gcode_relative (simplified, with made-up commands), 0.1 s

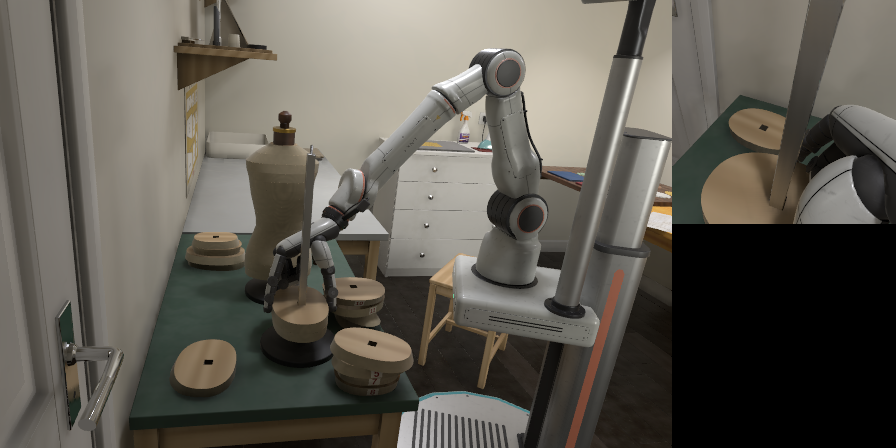R 525 361 101, -15 40 -90, 93 38 1, 79, tips 22 -2 177, 22 134 180, 9 64 89, -14 61 80, -31 59 72. Base. Camera 289 1287 608, 17 -93 -32, -98 -21 8

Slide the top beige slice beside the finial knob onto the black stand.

G91 G1 X-0.3 Y0.8 Z0.9 A0.6 B0.4 C0.0 S80.1
M100 (thumb) 0.1 -0.9 -0.2
M100 (ring) 1.2 0.1 0.1
M100 (little) -1.6 0.2 -0.3
